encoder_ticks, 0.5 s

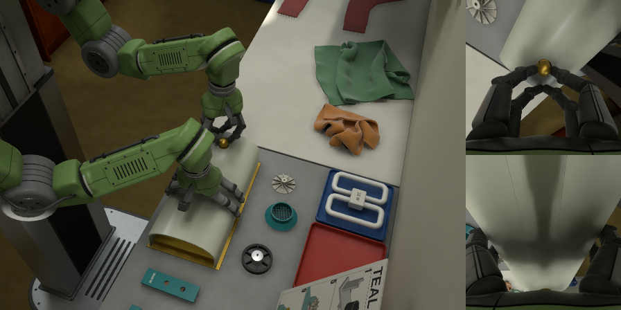R joints -32 -18 35 90 54 -125 -102, 362 32 825, 0 20 -98, -100 0 0, 126, tips 18 -85 139, 18 84 140, -18 83 141, -18 -83 140. L joints -4 -38 55 98 114 155 155, 350 178 887, -1 0 -100, -80 -59 1, 17, tips 17 17 146, 18 -16 147, -18 -6 146, -18 6 146. Torso joints 740. Base. Camera 612 -515 1704, -20 60 -77, 94 34 2
1680,1838,2450,3074,2660,627,893,126,18,-85,139,18,84,140,-18,83,141,-18,-83,140,2001,1616,2671,3164,3350,3806,3812,17,17,17,146,18,-16,147,-18,-6,146,-18,6,146,740,0,0,2048

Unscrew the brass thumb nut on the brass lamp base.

1680,1839,2447,3073,2659,631,891,126,18,-50,149,18,26,148,-18,21,148,-18,-25,148,2007,1590,2757,3076,3412,3733,3377,33,19,26,147,18,-24,147,-18,-20,147,-18,20,147,740,0,0,2048
